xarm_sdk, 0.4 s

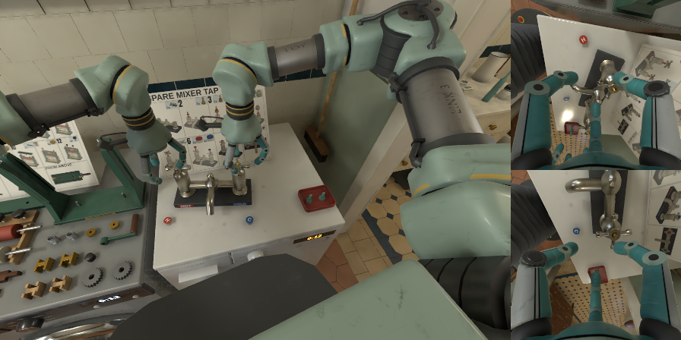R 482 -151 1066, 1 0 -100, 61 -79 0, 60, tips 0 -38 146, 33 19 146, -33 19 146. L 546 51 1053, 0 0 -100, 86 51 0, 60, tips 0 38 147, 33 -19 147, -33 -19 146. Base. Head -22 49. Camera 100 -31 1484, 61 -25 -75, -38 -93 0
right.set_servo_cartesian([481.8, -150.8, 1066.3, 180.0, -0.4, 37.7])
right.set_gripper_position(361)
right.move_thumb(0.0, -38.3, 146.3)
right.move_index(33.3, 18.9, 146.4)
right.move_middle(-32.9, 18.9, 146.4)
left.set_servo_cartesian([545.8, 51.3, 1052.7, 179.9, 0.2, 120.4])
left.set_gripper_position(360)
left.move_thumb(0.0, 38.0, 146.8)
left.move_index(33.5, -19.0, 146.7)
left.move_middle(-32.7, -19.1, 146.2)
base.move(0.0, 0.0, 0.0)
head.move(-22.2, 48.7)

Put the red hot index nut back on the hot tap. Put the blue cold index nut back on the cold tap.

right.set_servo_cartesian([414.7, -138.5, 990.8, 180.0, 0.1, 51.3])
right.set_gripper_position(360)
right.move_thumb(0.0, -37.8, 146.2)
right.move_index(33.6, 19.1, 146.3)
right.move_middle(-33.3, 18.6, 146.3)
left.set_servo_cartesian([514.9, 94.3, 973.4, 180.1, -0.2, 124.5])
left.set_gripper_position(361)
left.move_thumb(0.0, 38.6, 146.7)
left.move_index(33.6, -19.1, 146.7)
left.move_middle(-32.8, -19.3, 146.2)
head.move(-22.1, 48.7)
